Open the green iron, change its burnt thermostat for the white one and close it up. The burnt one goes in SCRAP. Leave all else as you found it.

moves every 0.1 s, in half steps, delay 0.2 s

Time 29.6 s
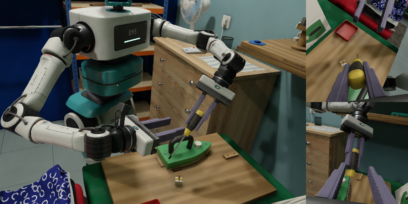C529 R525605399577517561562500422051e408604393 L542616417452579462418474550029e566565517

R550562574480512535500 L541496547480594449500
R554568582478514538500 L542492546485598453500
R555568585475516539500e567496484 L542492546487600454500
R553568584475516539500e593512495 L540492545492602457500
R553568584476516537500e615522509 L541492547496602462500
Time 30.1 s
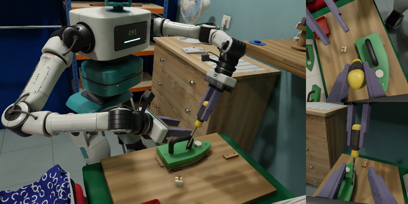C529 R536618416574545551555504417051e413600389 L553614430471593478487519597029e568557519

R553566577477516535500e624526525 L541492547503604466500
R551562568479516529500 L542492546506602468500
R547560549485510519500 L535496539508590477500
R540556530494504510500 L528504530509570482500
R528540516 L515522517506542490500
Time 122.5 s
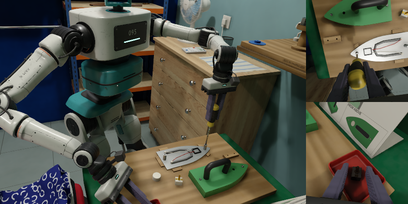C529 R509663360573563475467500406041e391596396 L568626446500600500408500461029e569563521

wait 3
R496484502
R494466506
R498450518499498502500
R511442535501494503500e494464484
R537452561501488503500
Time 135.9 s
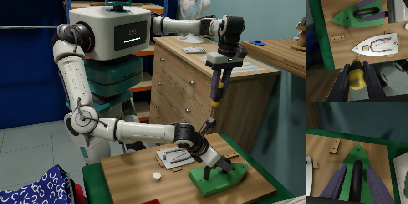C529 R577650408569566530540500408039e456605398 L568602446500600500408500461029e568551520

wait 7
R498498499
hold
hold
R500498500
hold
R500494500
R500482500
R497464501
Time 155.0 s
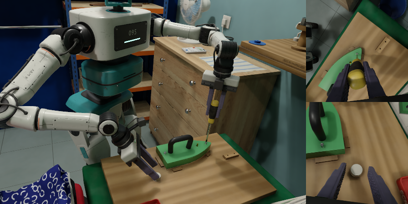C529 R513660403562579505509500400051e398595391 L568623447500600500592500461029e569560522

L500508500500614500500
L500508500500618500500
L501508498500620500500
L503508499499620502500
L501508498500618500500
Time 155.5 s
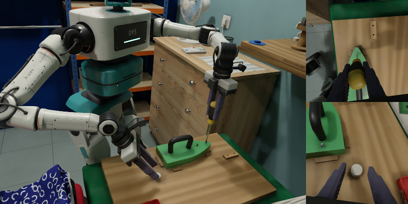C529 R513660403562579505509500400051e398595391 L568624447500600500537500407029e569560522

L500508500500618500500
L500508500500618500500
L500508500500618500500
L500508500500620500500
L500508500500620500500
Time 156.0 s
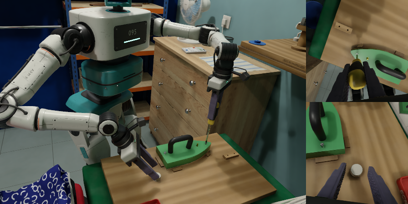C529 R513660403562579505509500400051e398595391 L568624447500600500433500425029e569560522

L500508500500618500500
L500508500500618500500
L500508500500620500500
L500508500500620500500
L500508500500618500500
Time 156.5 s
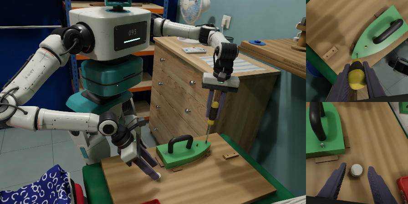C529 R513660403562579505509500400051e398595391 L568624447500600500404500526029e569560522

L500508500500618500500
L500508500498620499500
L500508500498620499500
L500508500500618500500
L500506500500610500500
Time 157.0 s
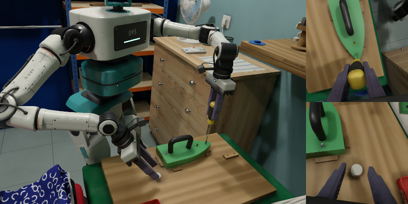C529 R513660403562579505509500400051e398595391 L568624447500600500481500598029e569559522

L500498500500570500500
L500490500500518500500
L501488498500456500500
R500500500 L501492498500408500500
L500498500500388500500
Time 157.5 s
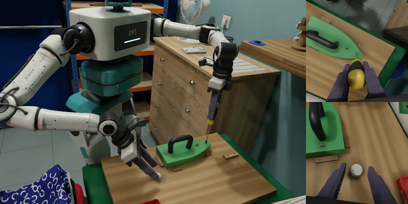C529 R513660403562579505509500400051e398595391 L568623447500600500551500586029e569559522

L500500500500384500500
L501500498500382500500
L501500498500382500500
L500500500498384499500
L500500500498384499500
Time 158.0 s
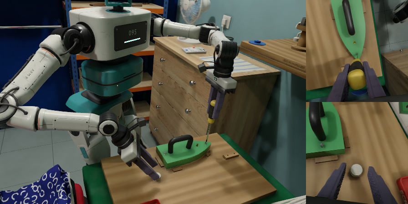C529 R513660403562579505509500400051e398595391 L568622447500600500455500590029e569559521

L500498500500382500500
L502498501499382502500e502494501
L502500501500384500500
L502500501500384500500
L500500500500382500500
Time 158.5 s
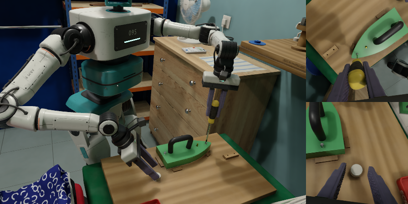C529 R513660403562579505509500400051e398595391 L568622447500600500400500500029e569558522

L500500500500382500500
L500500500500382500500
L500500500500382500500
L499498502500382500500
L499500502500384500500
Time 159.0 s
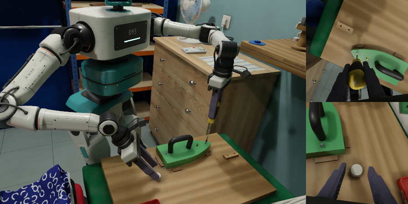C529 R513660403562579505509500400051e398595391 L569622447500600500455500410029e569559522

L499500502502384501500
L499500502502382501500
L499500502500382500500
L499500502500390500500
L500510500500432500500
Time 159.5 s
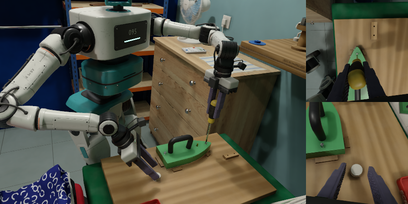C529 R513660403562579505509500400051e398595391 L568622447500600500560500420029e569559522

L500518500500484500500
L500514500500546500500
L501510498500594500500
L501508498500614500500
L501508498500618500500
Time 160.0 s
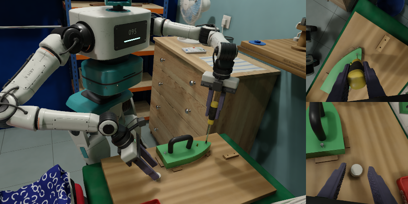C529 R513660403562579505509500400051e398595391 L568624447500600500585500448029e569560522

L500508500500620500500
L500508500500620500500
L500508500499620502500
L503508499499620502500
L501508498500620500500
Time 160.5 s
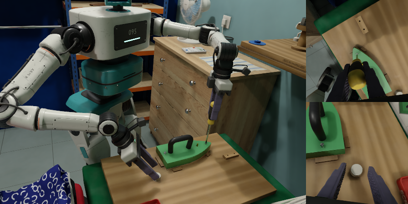C529 R513660403562579505509500400051e398595391 L568624447500600500494500400029e569560522

L498508499500620500500
L500508500500620500500
L500508500500620500500
L500508500500620500500
L500510500500620500500
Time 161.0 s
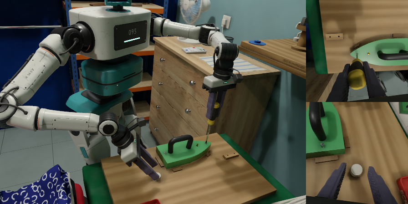C529 R513660403562579505509500400051e398595391 L568624447500600500408500462029e569559522

L500510500500618500500
L500510500500618500500
L500510500500620500500
L500510500500620500500
L500510500500620500500
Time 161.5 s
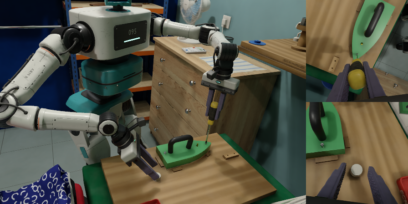C529 R513660403562579505509500400051e398595391 L568624447500600500424500565029e569559522

L500510500500620500500
L499510502500620500500
L499510502498612499500
L500510500499570502500
L501510498499526502500
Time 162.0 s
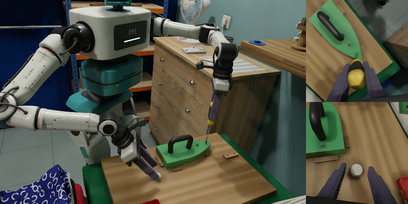C529 R513660403562579505509500400051e398595391 L568624447500600500525500597029e569559522

hold
hold
L500498500
L500490500500494500500
L500488500500452500500
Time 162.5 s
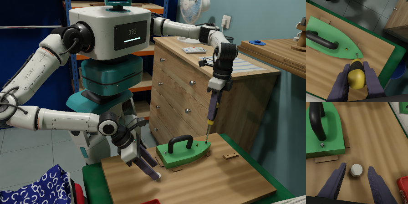C529 R513660403562579505509500400051e398595391 L568624447500600500553500585029e569559522

L499492497500406500500
L501498498500386500500
L501500498500384500500
L501500498500384500500
L501500498500384500500
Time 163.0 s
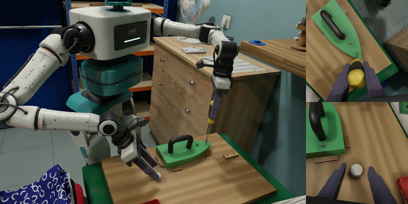C529 R513660403562579505509500400051e398595391 L568622447500600500498500600029e569558522

Re501500498 L500500500498382499500e501494503
L500500500498382499500
L502498501500382500500
L502500501499382502500
L500500500500384500500
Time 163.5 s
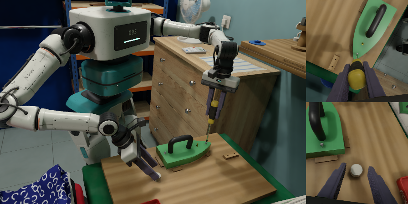C529 R513660403562579505509500400051e398595391 L568623446500600500410501543029e569558522

L500500500500384500500
L500500500500382500500
L501500503500382500500
L501500503500382500500
L500500500500382500500
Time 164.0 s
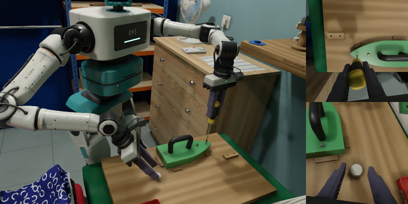C529 R513660403562579505509500400051e398595391 L568623446500600500421500438029e569558522

L500500500500384500500
L499500502500384500500
L499498502500382500500
L499498502500382500500e499494497
L500500500501382503500
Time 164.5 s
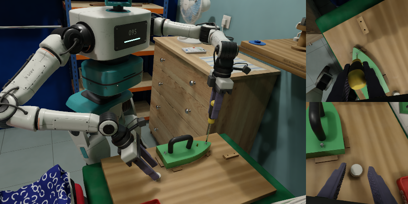C529 R513660403562579505509500400051e398595391 L568623447500600500520500402029e569558522

L500502500499392502500
L499510502500432500500
L499518502500484500500
L500514500500546500500
L501512498502594501500
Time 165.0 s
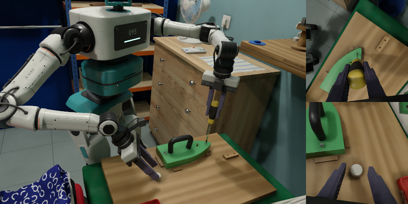C529 R513660403562579505509500400051e398595391 L568623447500600499592500460029e569558523

L501510498502614501500
L500510500500618500500
L500510500499620502500
L502510501499620502500
L500510500500620500500
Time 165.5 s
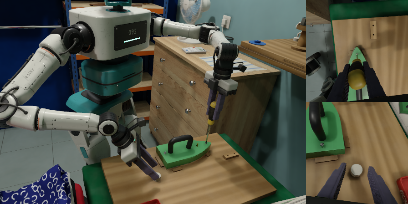C529 R513660403562579505509500400051e398595391 L568624447500600500537500407029e569558522

L500510500500620500500
L500510500500620500500
L500510500500618500500
L500510500500618500500
L501510498500620500500
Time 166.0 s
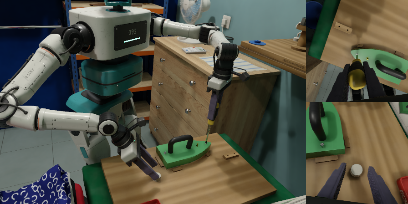C529 R513660403562579505509500400051e398595391 L568624447500600500433500426029e569559522

L500510500500620500500
L500510500500620500500
L500510500500620500500
L500510500500620500500
L500510500500620500500
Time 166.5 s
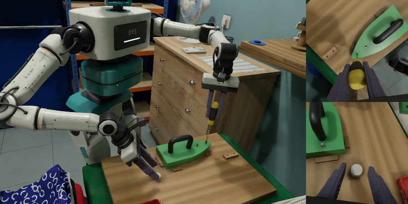C529 R513660403562579505509500400051e398595391 L568624447500600500404500527029e569559522

L500510500500620500500
L500510500500620500500
L500510500500620500500
L500510500499618502500
L500508500499610502500
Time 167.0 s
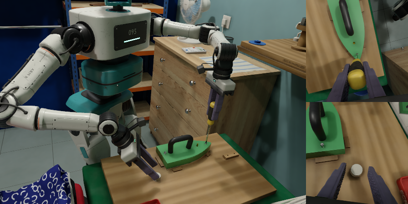C529 R513660403562579505509500400051e398595391 L568624447500600500481500598029e569558522

L500500500500570500500
L500492500500520500500
L500490500500458500500
L500492500500408500500
L500498500500386500500
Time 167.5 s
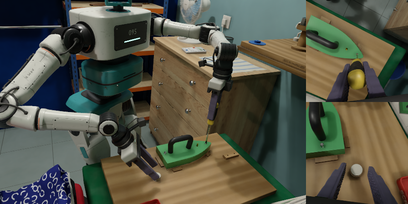C529 R513660403562579505509500400051e398595391 L568624447500600500552500586029e569558522

L501500498500382500500
L501500498498382499500
L499500497498384499500
L500500500499384502500e500494500
L500500500499382502500
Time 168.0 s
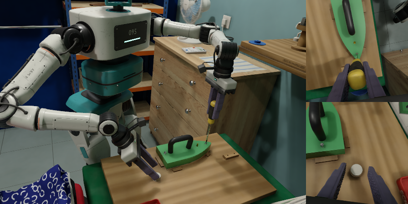C529 R513660403562579505509500400051e398595391 L568623447500600500455500589029e569558522

L502498501500382500500
L502500501500384500500
L503500499500382500500
L500500500500382500500
L499500502500384500500
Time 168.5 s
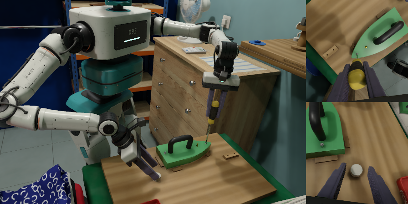C529 R513660403562579505509500400051e398594391 L568623447500600500400500500029e569557522

L501500503500384500500
L502500501500382500500
L500498500502382501500
L499498502502382501500
L499500502500382500500
